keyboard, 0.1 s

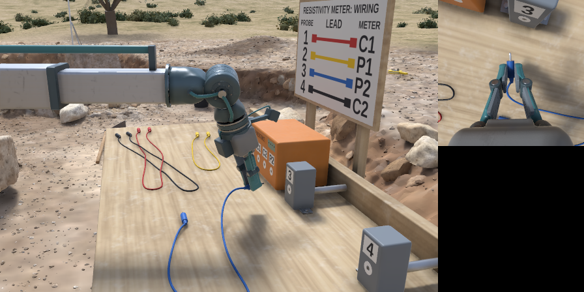R 72 342 824, 29 94 18, 51 0 -86, 12. Base. Camera 411, 0 30 95, 100 0 0

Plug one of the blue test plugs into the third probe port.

> d7 f3 w2 e4 x11
